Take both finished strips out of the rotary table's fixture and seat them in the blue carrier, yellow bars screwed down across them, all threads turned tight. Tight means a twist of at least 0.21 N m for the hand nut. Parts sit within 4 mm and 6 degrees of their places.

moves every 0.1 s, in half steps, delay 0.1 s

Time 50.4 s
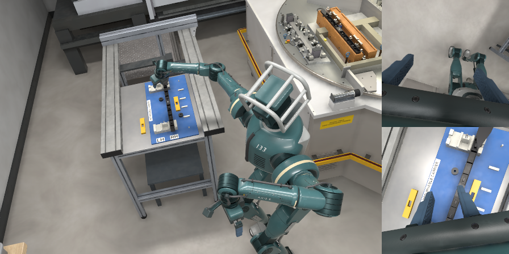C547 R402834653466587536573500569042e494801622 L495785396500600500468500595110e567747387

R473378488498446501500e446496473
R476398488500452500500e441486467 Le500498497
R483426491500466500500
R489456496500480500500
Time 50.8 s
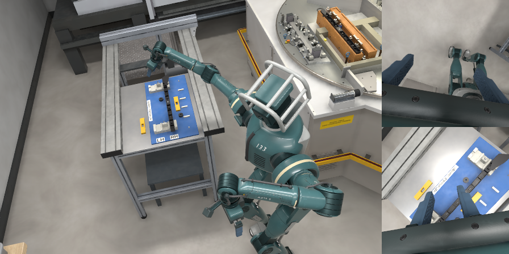C547 R397810651455586522544501590042e485800617 L495785396500600500468500595110e567746387

hold
R498498501
hold
hold
B498501497
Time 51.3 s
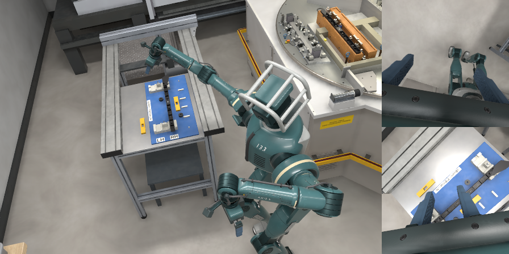C547 R396807651454586519539500592042e480798614 L495785396500600500468500595110e567747387

B492502488
B483504476
B474506463
B466509451
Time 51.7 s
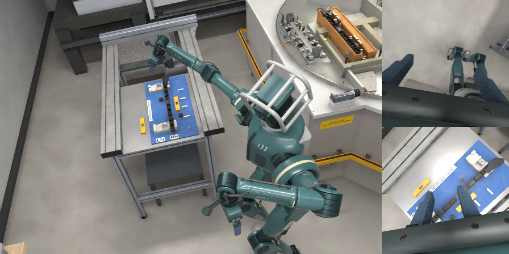C547 R404807656455587521542500591042e488798617 L494785398501600500471500596110e567747387

B460511441
B454513433
B450514427
B448515423
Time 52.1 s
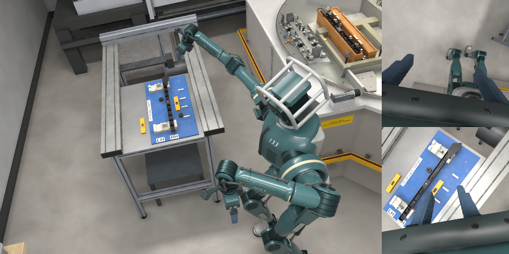C547 R449807680459587528557500582042e525798627 L495785410501600500487500599110e565747387

B448515421
B449515423
B451514427
B454513432
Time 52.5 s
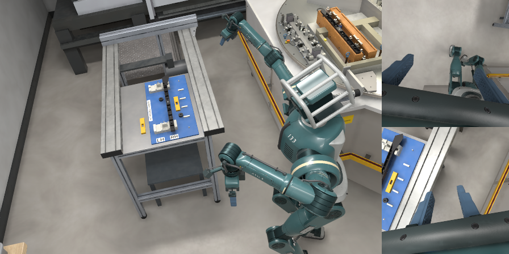C547 R516807700466586537574501567042e577798631 L499785427500600500510500600110e561746388

B459511439
B466509449
B474507461
B482505473
